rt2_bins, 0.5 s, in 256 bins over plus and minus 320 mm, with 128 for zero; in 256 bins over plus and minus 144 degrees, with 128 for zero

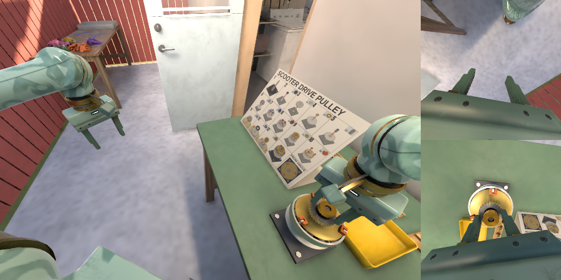R 377 -170 162, 1 0 -100, 57 82 0, 44. L 371 450 182, 0 0 -100, -94 34 0, 67. Base. Camera 150 28 520, 67 25 -70, 35 -94 0

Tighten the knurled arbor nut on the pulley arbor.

0 128 128 128 128 128 144 152 128 128 128 128 128 128 99 128 128 128
